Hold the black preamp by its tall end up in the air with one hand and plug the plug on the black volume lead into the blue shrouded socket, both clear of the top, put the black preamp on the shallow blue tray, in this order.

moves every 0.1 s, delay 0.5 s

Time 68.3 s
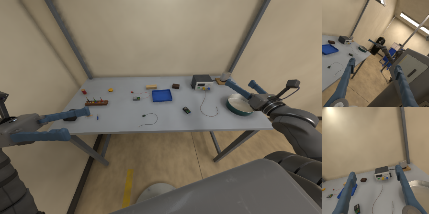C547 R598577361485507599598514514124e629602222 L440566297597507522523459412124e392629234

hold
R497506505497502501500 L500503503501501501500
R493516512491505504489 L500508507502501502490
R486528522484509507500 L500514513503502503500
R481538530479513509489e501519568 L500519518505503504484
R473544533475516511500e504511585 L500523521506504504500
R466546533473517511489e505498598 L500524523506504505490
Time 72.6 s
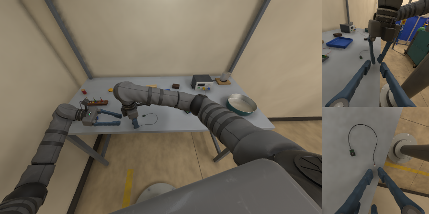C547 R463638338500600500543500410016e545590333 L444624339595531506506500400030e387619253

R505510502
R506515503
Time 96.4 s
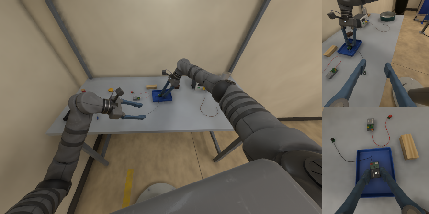C547 R505640409449586490480499598029e569574339 L476613344570562536530520407060e402624261

hold
hold
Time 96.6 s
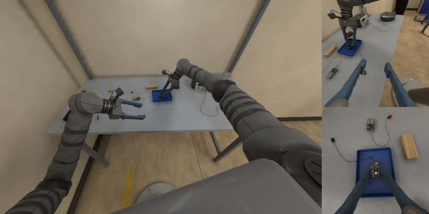C547 R505640409449586490481499598029e569574338 L476613344570562536530520407060e402624261

R502494500
R504484500
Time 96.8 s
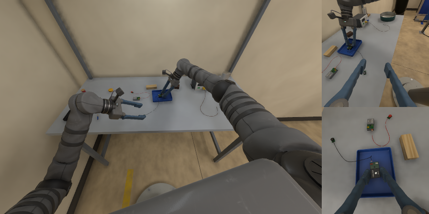C547 R505640409449586490481499598039e569574338 L476613344570562536530520407060e402624261

R509470499500500500521
R514458497
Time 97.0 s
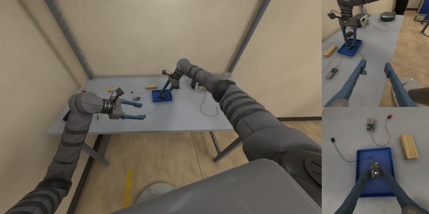C547 R505640409449586490481499598039e569574338 L476613344570562536530520407060e402624261

R518451493
R521448490
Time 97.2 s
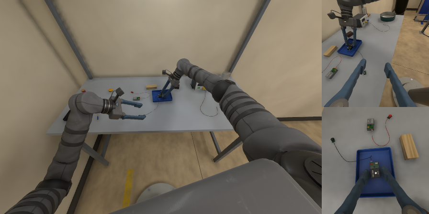C547 R505640409449586490480500598039e569574338 L476613344570562536530520407060e402624261

R521454489
R517463491
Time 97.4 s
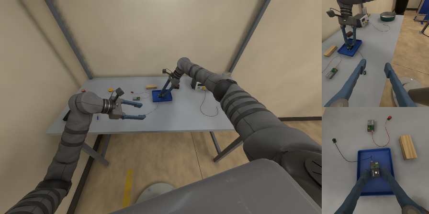C547 R506636409449586491481499598039e572572339 L476613344570562536530520407060e402624261

R511475494
R506487497
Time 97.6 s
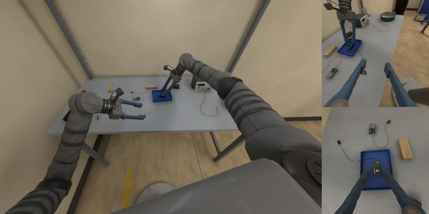C547 R509628408449586491481499598042e577569338 L476613344570561536530520407060e402624261

hold
hold
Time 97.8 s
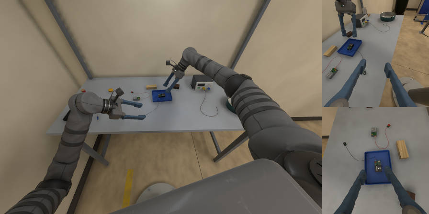C547 R513619406449586491481499598060e583565337 L476613344570561536530520407060e402624261

hold
hold
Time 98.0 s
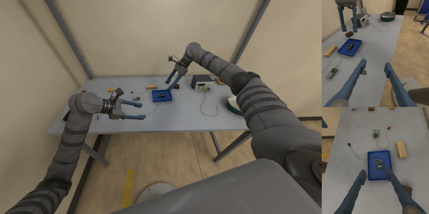C547 R515614405449586491481499598060e586563337 L476613344570561536530520407060e402624261

hold
hold
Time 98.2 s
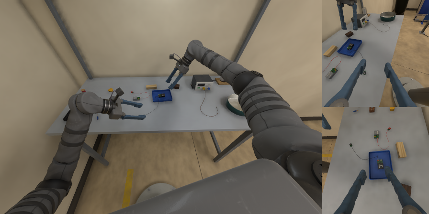C547 R516613405449586491481499598060e586563336 L476613344570562536530520407060e402624261

hold
hold
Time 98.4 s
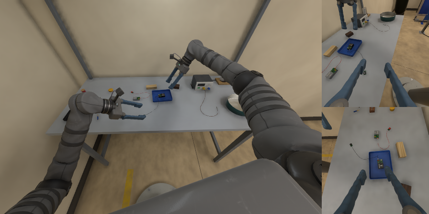C547 R516613405449586490480499598060e586563336 L476613344570562536530520407060e402624261

hold
hold
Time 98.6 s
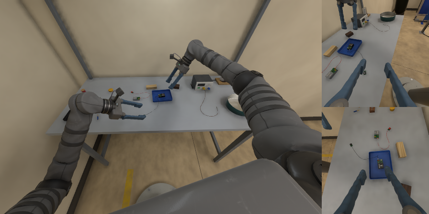C547 R516613405449586490480500598060e586563337 L476613344570562536530520407060e402624261

hold
hold
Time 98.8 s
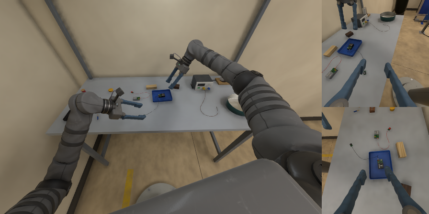C547 R516613405449586490480500598060e586563337 L476613344570562536530520407060e402624261

hold
hold
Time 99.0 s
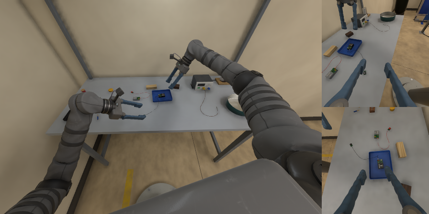C547 R516613405449586490480500598060e586563337 L476613344570562536530520407060e402624261

hold
hold
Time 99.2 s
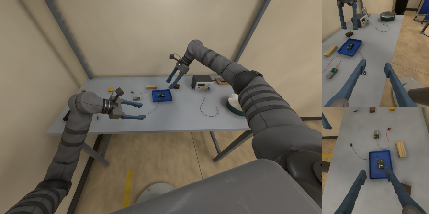C547 R516613405449586490480500598060e586563337 L476613344570562536530520407060e402624261

hold
hold
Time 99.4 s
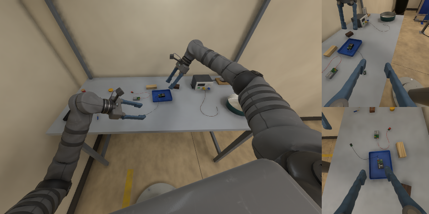C547 R516613405449586490480500598060e586563337 L476613344570562536530520407060e402624261

hold
hold
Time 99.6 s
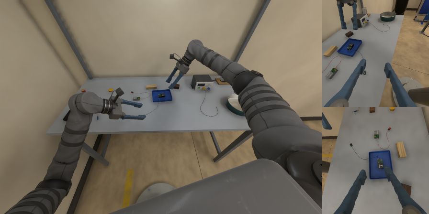C547 R516613405449586490480500598060e586563337 L476613344570562536530520407060e402624261

done
